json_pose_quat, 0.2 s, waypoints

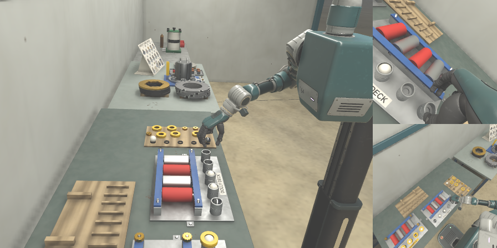R 329 -254 112, 0 1 -100, 98 18 0, 40, tips 15 19 124, 24 74 125, 6 74 125, -10 40 62, -22 40 56. Base. Camera 495 815 693, -5 -91 -42, -100 3 5
{"arm": {"position": [0.329, -0.254, 0.112], "rotation": [0.002, -0.639, -0.769, -0.003], "gripper": 0.040, "thumb": [0.015, 0.019, 0.124], "index": [0.024, 0.074, 0.125], "middle": [0.006, 0.074, 0.125], "ring": [-0.010, 0.040, 0.062], "little": [-0.022, 0.040, 0.056]}, "base": [0.000, 0.000, 0.000]}

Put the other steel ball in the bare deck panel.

{"arm": {"position": [0.325, -0.309, 0.111], "rotation": [0.000, -0.738, -0.675, 0.000], "thumb": [0.014, 0.019, 0.124], "index": [0.024, 0.075, 0.125], "middle": [0.007, 0.075, 0.125], "ring": [-0.010, 0.040, 0.064], "little": [-0.022, 0.040, 0.058]}}
